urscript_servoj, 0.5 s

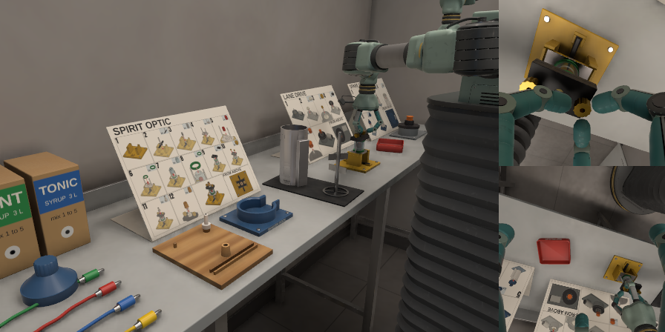R joints -18 128 21 111 -83 91 93, 394 -382 371, 0 0 -100, 0 100 0, 142, tips 0 -82 147, 71 41 147, -71 41 147. L joints 86 -9 -99 59 -118 96 14, 534 -113 129, 0 0 -100, 91 -40 0, 24, tips 0 20 132, 18 -10 132, -18 -10 133. Torso joints 478. Base. Camera -298 1084 458, 75 -58 -32, -61 -79 -1
servoj([-0.3115, 2.2366, 0.3685, 1.9413, -1.4555, 1.5961, 1.6271]) # right
rq_move(0) # right
set_thumb([0.000, -0.082, 0.147]) # right
set_index([0.071, 0.041, 0.147]) # right
set_middle([-0.071, 0.041, 0.147]) # right
servoj([1.4982, -0.1495, -1.7268, 1.0235, -2.0677, 1.6805, 0.2518]) # left
rq_move(212) # left
set_thumb([0.000, 0.020, 0.132]) # left
set_index([0.018, -0.010, 0.132]) # left
set_middle([-0.018, -0.010, 0.133]) # left
set_torso([0.478])
set_base([0.000, 0.000, 0.0000])

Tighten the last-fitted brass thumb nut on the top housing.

servoj([-0.3131, 2.2355, 0.3682, 1.9428, -1.4567, 1.5938, 1.6295]) # right
servoj([1.4342, -0.1471, -1.6044, 1.0199, -2.2425, 1.7913, 1.4390]) # left
rq_move(211) # left
set_thumb([0.000, 0.019, 0.132]) # left
set_index([0.017, -0.010, 0.132]) # left
set_middle([-0.017, -0.009, 0.133]) # left
set_torso([0.479])
